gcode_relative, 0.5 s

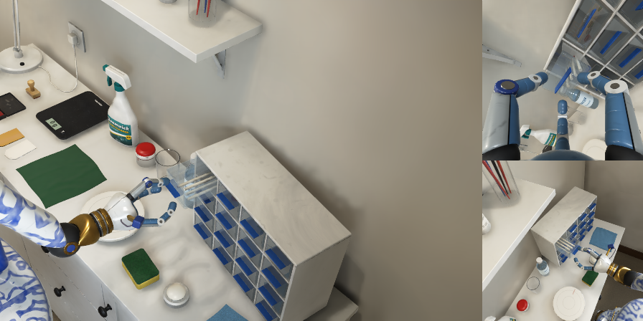R 200 488 262, 11 99 -3, 0 -3 -100, 56, tips 0 -35 147, 30 18 146, -33 19 146. Camera 887 -58 1222, -47 55 -69, 71 70 8

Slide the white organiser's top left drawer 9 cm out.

G91 G1 X-7.3 Y-36.2 Z8.1 A-6.6 B1.0 C5.4 S66.5
M100 (middle) 2.4 -2.0 -0.3
